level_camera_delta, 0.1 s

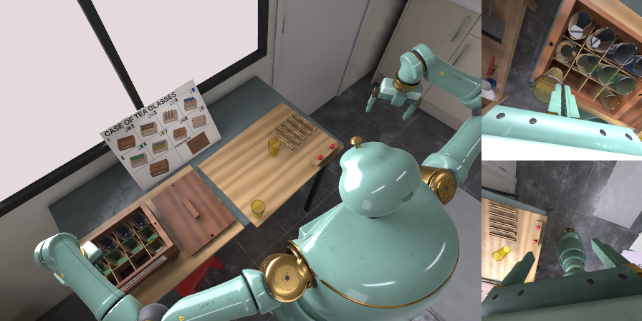R 463 749 638, -1 100 1, 95 1 -32, 110. L -478 871 151, -4 100 -6, 58 7 81, 5. Base. Camera 1066, -4 85 52, 100 5 0

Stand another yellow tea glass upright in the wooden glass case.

R500500500 L502527498500500501495 B500500500
